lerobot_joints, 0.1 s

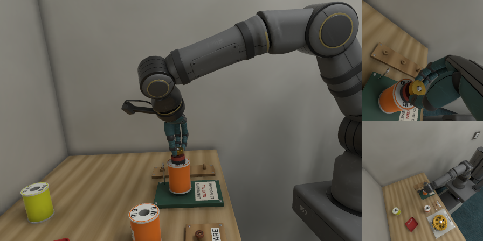R joints -7 27 -14 83 -27 87 118, 469 -126 131, 1 1 -100, -50 -87 -1, 23, tips 12 21 104, 20 56 105, 6 56 105. Torso joints 507. Base. Camera 520 452 366, -11 -96 -27, -99 13 -6
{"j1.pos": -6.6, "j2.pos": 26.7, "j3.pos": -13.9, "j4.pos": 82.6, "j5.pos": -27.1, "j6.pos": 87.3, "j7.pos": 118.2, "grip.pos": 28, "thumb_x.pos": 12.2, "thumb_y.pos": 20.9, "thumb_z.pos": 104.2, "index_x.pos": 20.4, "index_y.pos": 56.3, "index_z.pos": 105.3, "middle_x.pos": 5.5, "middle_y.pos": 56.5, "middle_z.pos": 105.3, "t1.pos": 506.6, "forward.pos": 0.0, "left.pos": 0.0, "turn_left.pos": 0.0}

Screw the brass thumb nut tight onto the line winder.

{"j1.pos": -2.4, "j2.pos": 40.8, "j3.pos": -17.5, "j4.pos": 61.7, "j5.pos": -12.4, "j6.pos": 107.7, "j7.pos": 138.4, "grip.pos": 9, "thumb_x.pos": 14.1, "thumb_y.pos": 34.1, "thumb_z.pos": 101.0, "index_x.pos": 18.8, "index_y.pos": 48.1, "index_z.pos": 103.1, "middle_x.pos": 5.1, "middle_y.pos": 48.1, "middle_z.pos": 102.6, "t1.pos": 506.7, "forward.pos": 0.0, "left.pos": -0.1, "turn_left.pos": 0.0}
